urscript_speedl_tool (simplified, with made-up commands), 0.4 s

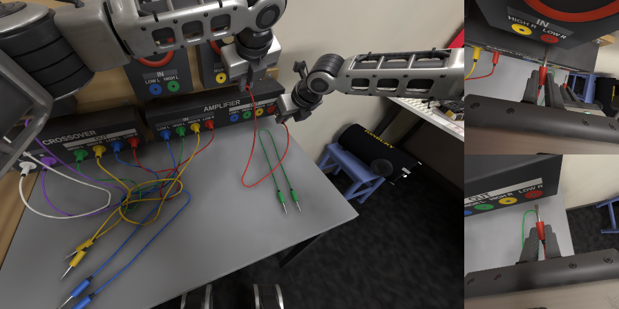R 157 355 458, -17 88 44, 94 0 35, 12. L 34 229 437, -2 87 49, 92 -17 34, 12. Base. Head 0 49. Camera 1244, 0 75 66, 100 0 0

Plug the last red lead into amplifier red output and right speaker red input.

right: speedl(in_tool([0.023, 0.000, 0.009, 0.00, 0.00, 0.00]), a=5)
right: rq_move(255)
left: speedl(in_tool([0.026, -0.002, 0.010, 0.00, 0.00, 0.00]), a=5)
left: rq_move(255)
set_base([0.000, 0.000, 0.000])
set_head([0.00, 0.00])
